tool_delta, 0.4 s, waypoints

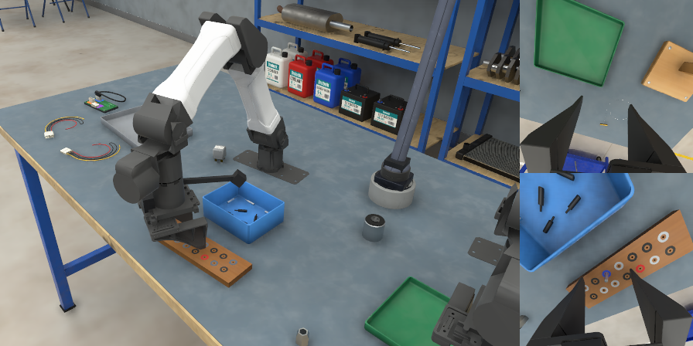R -115 575 708, 1 100 2, 41 1 -91, 75. L 311 492 390, 3 100 4, 80 0 -60, 75. Camera 606, 1 53 85, 100 -2 0

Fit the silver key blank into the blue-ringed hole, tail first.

R507495475503505500500 L500500500
